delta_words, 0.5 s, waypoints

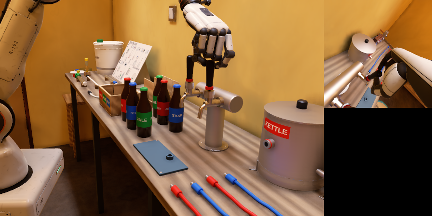R 151 161 889, -2 100 -1, 61 0 -79, 19, tips 24 38 154, 24 93 156, 9 63 93, -14 59 82, -32 58 74. Base. Camera 467, 0 31 95, 100 -1 0

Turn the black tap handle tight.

R right 3 up 1 tipaway 1 ccw 48 close 2t500502500i500500500m500499512r500498510l501499507 B500500500
